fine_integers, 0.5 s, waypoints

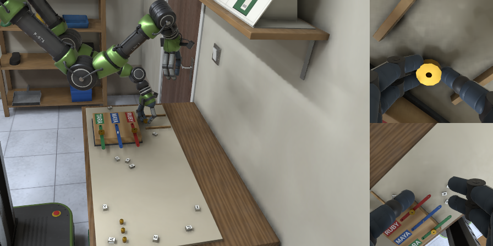R 664 -275 438, 10 -14 -99, -60 -80 5, 36, tips 0 -27 145, 12 26 146, -12 26 146. L 640 74 34, 0 0 -100, 64 -77 0, 18, tips 0 18 144, 12 -17 146, -12 -19 146. Base. Camera 322 -1465 957, 28 82 -51, 96 -27 10
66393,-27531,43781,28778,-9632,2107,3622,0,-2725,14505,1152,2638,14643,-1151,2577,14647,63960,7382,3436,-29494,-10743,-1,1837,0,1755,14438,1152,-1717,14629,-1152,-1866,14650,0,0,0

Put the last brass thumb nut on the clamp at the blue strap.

66361,-27522,43805,28775,-9631,2108,3633,0,-2732,14500,1152,2627,14649,-1152,2547,14638,59528,3284,9941,-29408,-11000,-17,375,0,684,14049,1151,-839,14352,-1152,-899,14345,-2,-7,1
